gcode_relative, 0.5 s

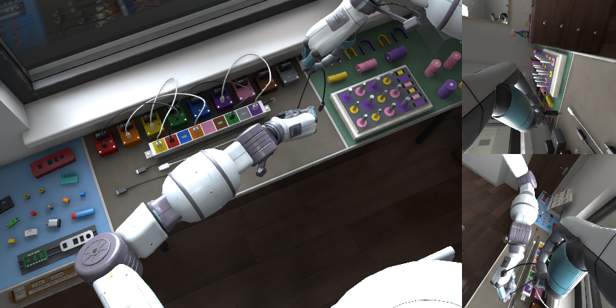R 587 -252 423, 0 0 -100, 1 100 0, 0, tips 24 51 134, 28 67 136, 9 56 79. L 618 -247 126, 67 -33 -67, 32 94 -14, 0, tips 22 -46 154, 24 -68 156, 8 -55 93. Base. Camera 148 151 1299, 34 -14 -93, -39 -92 0

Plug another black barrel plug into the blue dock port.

T1 G91 G1 X8.8 Y6.8 Z-7.8 A1.2 B0.3 C0.5 S0.0
T2 G91 G1 X4.3 Y21.4 Z7.7 A-0.1 B-0.2 C1.8 S0.0
T2 M100 (thumb) 0.9 -5.9 -1.5
T2 M100 (index) 1.2 5.6 -1.6
T2 M100 (middle) 0.8 0.8 -7.7
